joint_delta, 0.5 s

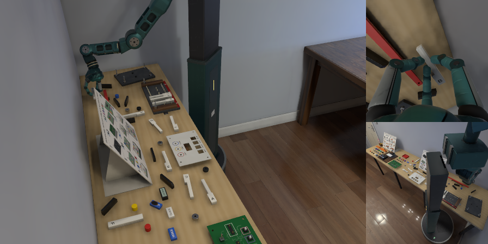R joints -39 34 56 33 -104 53, 412 353 56, 12 14 -98, 97 -23 9, 14, tips 0 -14 150, 15 9 152, -12 7 150. Torso joints 756. Base. Camera -791 1507 954, 39 -72 -58, -89 -46 -3

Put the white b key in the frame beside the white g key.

R544381769566522923486t500507497i488493494m509495495 B500500500
